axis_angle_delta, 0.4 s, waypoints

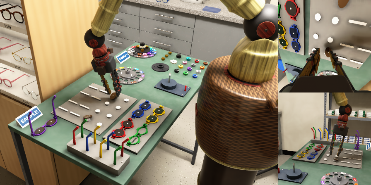R 572 -134 50, -23 -14 -96, 96 -20 -20, 36. Base. Camera 378 920 754, 6 -83 -55, -100 -9 3

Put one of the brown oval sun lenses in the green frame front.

position: 1.5 -1.2 -0.9; rotation: -0.54 0.67 0.51 6.2
base: 0.0 0.0 0.0
